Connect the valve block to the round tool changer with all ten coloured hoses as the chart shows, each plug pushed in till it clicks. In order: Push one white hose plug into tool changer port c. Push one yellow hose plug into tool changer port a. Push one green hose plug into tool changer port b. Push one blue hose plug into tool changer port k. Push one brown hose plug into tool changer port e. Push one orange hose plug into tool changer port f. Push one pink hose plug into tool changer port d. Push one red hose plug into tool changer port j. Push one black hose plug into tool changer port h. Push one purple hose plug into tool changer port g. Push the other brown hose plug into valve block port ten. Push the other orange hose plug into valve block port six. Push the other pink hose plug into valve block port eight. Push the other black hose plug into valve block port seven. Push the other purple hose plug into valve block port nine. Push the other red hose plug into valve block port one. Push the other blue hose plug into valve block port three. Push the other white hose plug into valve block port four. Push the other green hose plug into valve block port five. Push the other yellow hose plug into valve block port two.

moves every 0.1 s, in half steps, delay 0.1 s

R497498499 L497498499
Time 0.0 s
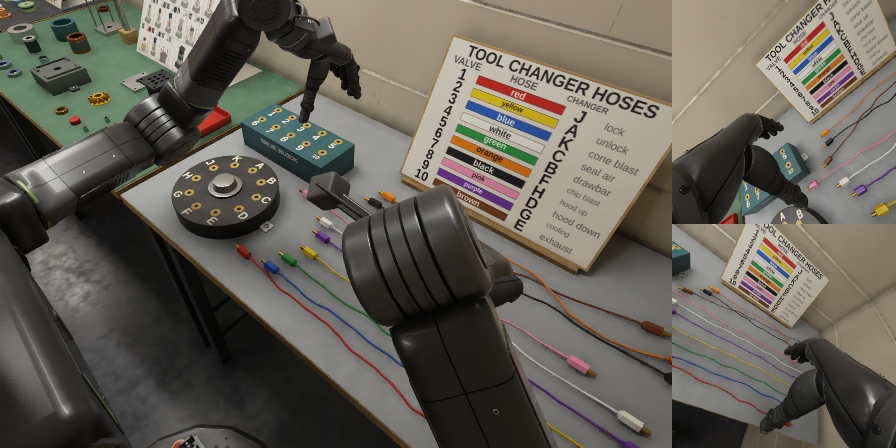C547 R529599309500600500573500568096t515488623i521606624m504606625r487607622l472604602e539600239 L499597410500600500427500432096t515512623i521394624m504394625r487393622l472396602e427604401

B500500505
B499501519
L496498501 B498503537
B496504553
B496505563
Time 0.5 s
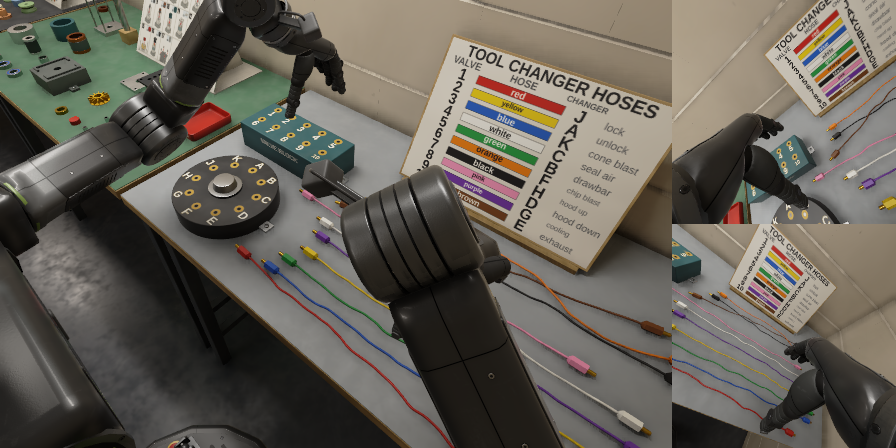C547 R526599320500600500567500574096t515488623i521606624m504606625r487607622l472604602e541600250 L486597417499600500433500426096t515512623i521394624m504394625r487393622l472396602e415604402

B495505568
B496505565
R499498498 B496504558
B497503543
B498501525
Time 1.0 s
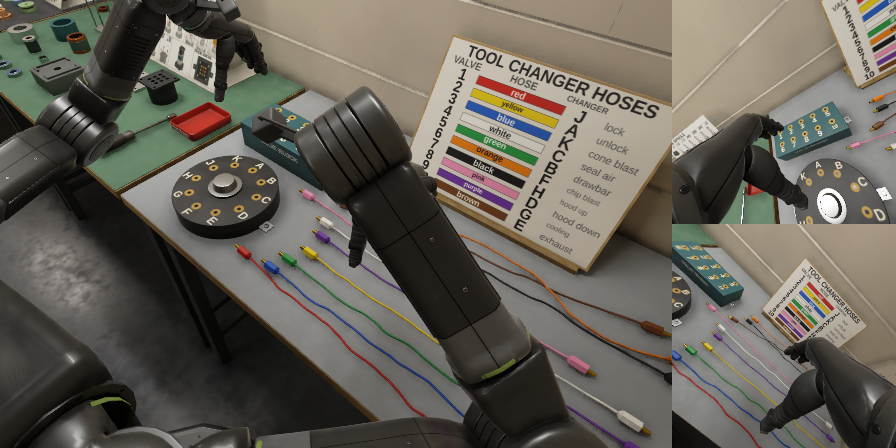C547 R512599343500600500550500587096t515488623i521606624m504606625r487607622l472604602e543600278 L453597430500600500450500413096t515512623i521394624m504394625r487393622l472396602e387604400

hold
hold
hold
hold
hold
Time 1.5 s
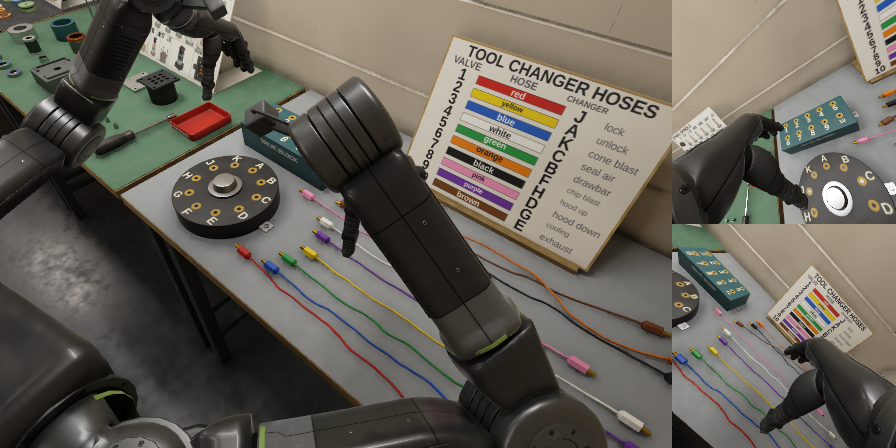C547 R512599344500600500549500587096t515488623i521606624m504606625r487607622l472604602e543600280 L452597430500600500452500413096t515512623i521394624m504394625r487393622l472396602e386604399

hold
Rr500499500
Ri501500500m501500500r500480501l501492504
Ri502500500m502500500r501448487l503463506
Ri502500500r502437457l507439486
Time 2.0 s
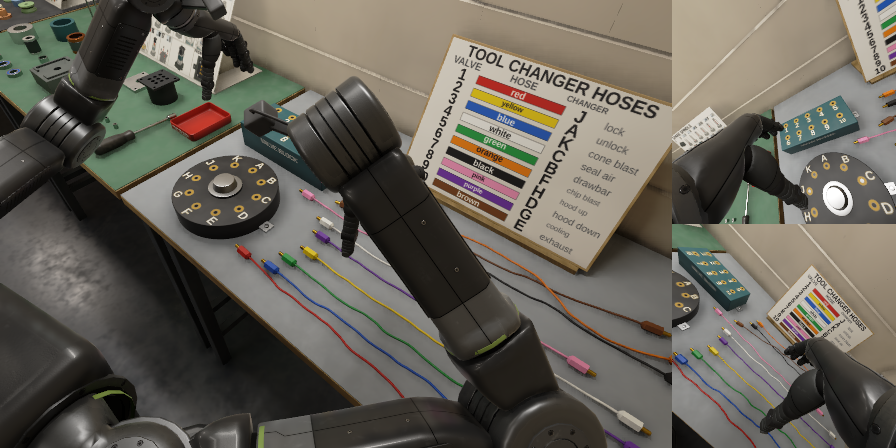C547 R512599344500600500549500587096t515488623i522605624m505606625r488567616l474579609e543600280 L451597430500600500452500413096t515512623i521394624m504394625r487393622l472396602e386604399

Rr502458447l506447460
Rr502486461l505473456
Rr501499487l501496474
Rr500500498l500500491
Rr500500498
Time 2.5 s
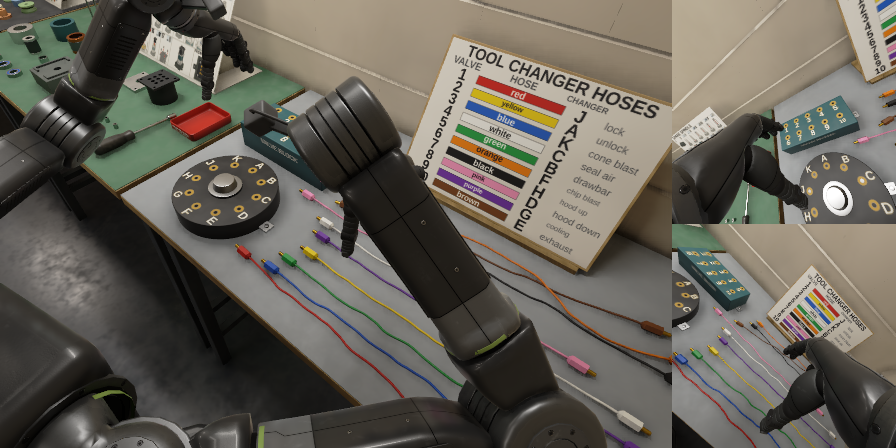C547 R512599344500600500549500587096t515488623i523606624m506606625r490540569l479539563e543600280 L451597430500600500452500413096t515512623i521394624m504394625r487393622l472396602e386604399

Rr500501497l500500498 Lr500502500
Rr500500498l500500498 Li501500500m501500500r500520501l501508504
Rr500500498 Li502500500r501551487l503537506
Rr500500499l500500498 Li502500500m502500500r502562458l507561486
Lr502542447l506553460
Lr502515462l505527456
